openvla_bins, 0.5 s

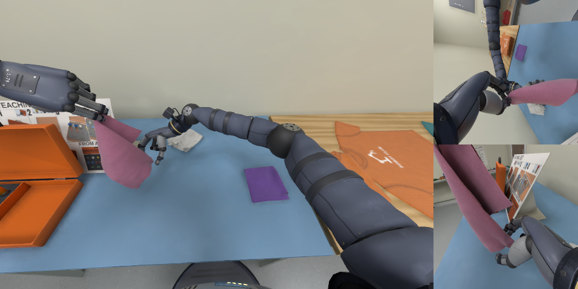R -242 51 524, -29 96 4, -92 -29 27, 51, tips 15 14 124, 23 80 125, 6 80 125, -10 40 66, -21 39 59. L -288 -72 345, 12 12 99, -98 -13 13, 0, tips 15 -43 122, 23 -58 125, 6 -56 124, -10 -43 56, -22 -42 51. Base. Head -3 46. Camera 531, 0 -70 -72

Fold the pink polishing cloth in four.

128 129 128 128 128 128 80 128 135 128 128 121 128 128 120 128 128 128 129 128 127 129 128 128 128 128 128 128 0 128 128 128 128 128 128 128 128 128 128 128 128 128 128 128 128 128 128 128 128
